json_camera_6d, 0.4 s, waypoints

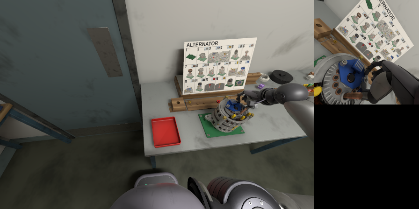R 405 2 550, 0 63 78, 6 -78 62, 10, tips 14 23 90, 19 55 92, 6 37 53, -9 35 48. Base. Head -6 54. Camera 615, 0 -58 -81
{"arm": {"position": [0.405, 0.002, 0.550], "rotation": [-0.998, -0.047, 0.039, 0.061, -0.779, 0.624], "gripper": 0.010, "thumb": [0.014, 0.023, 0.090], "index": [0.019, 0.055, 0.092], "middle": [0.006, 0.037, 0.053], "ring": [-0.009, 0.035, 0.048]}, "base": [0.000, 0.000, 0.000], "head": [-0.098, 0.949]}

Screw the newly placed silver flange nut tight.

{"arm": {"position": [0.405, 0.002, 0.550], "rotation": [-0.969, 0.203, -0.142, -0.247, -0.755, 0.607], "gripper": 0.003, "thumb": [0.015, 0.029, 0.090], "index": [0.015, 0.051, 0.092], "middle": [0.006, 0.037, 0.063], "ring": [-0.009, 0.034, 0.055]}, "base": [0.000, 0.000, 0.000], "head": [-0.097, 0.948]}
